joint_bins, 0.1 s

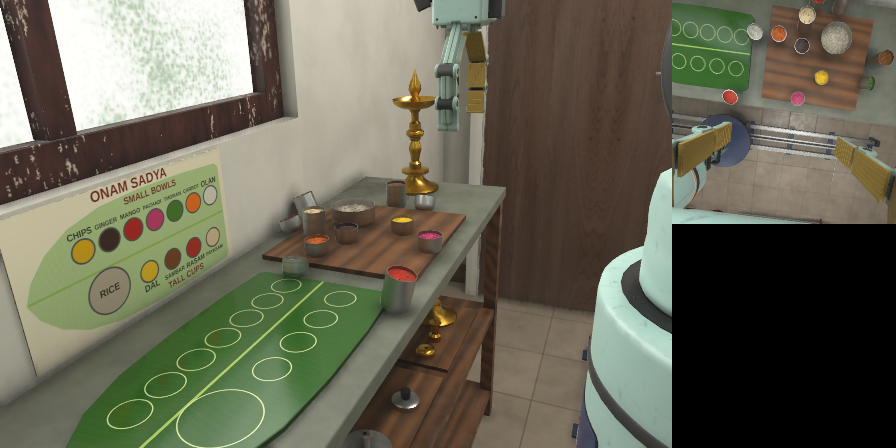R joints 54 25 121 0 33 -54, 388 -501 286, 0 0 -100, 0 -100 0, 176. Torso joints 177. Base. Camera 147 457 456, 44 -83 -34, -89 -45 -5

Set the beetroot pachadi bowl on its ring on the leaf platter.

128 128 128 128 129 128 255 123 128 128 128
